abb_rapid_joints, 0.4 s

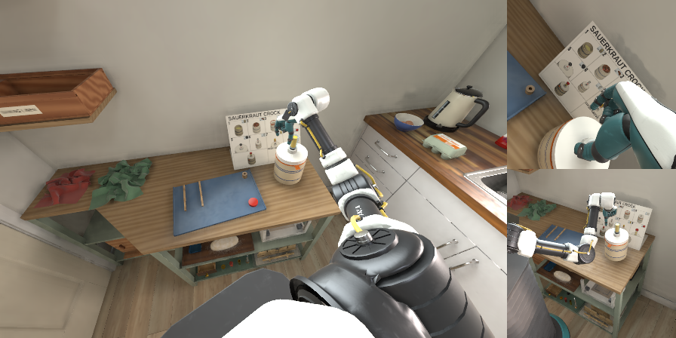R joints 30 47 92 49 -85 -1, 521 -487 1082, -2 0 -100, 100 4 -2, 39, tips 15 9 125, 15 84 125, 6 43 74, -10 40 66, -21 39 60. Torso joints 431. Base. Head -32 46. Camera 61 -48 1535, 59 -36 -72, -53 -85 0
MoveAbsJ [29.7,47.4,91.9,48.5,-84.9,-0.8], vmax, fine, tool0;
g_MoveTo 39.4;
Set_thumb [15.0,9.2,124.8];
Set_index [15.1,83.9,125.5];
Set_middle [5.8,43.3,74.0];
Set_ring [-9.5,40.3,65.8];
Set_little [-20.8,39.1,59.6];
Set_torso [431.0];
Set_base [0.0,0.0,0.0];
Set_head [-31.9,46.1];

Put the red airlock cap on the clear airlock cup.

MoveAbsJ [19.7,40.9,98.7,51.8,-80.8,-12.8], vmax, fine, tool0;
g_MoveTo 39.5;
Set_thumb [15.2,8.9,124.9];
Set_index [15.2,84.2,125.5];
Set_middle [5.7,43.3,74.1];
Set_little [-21.1,39.1,59.3];
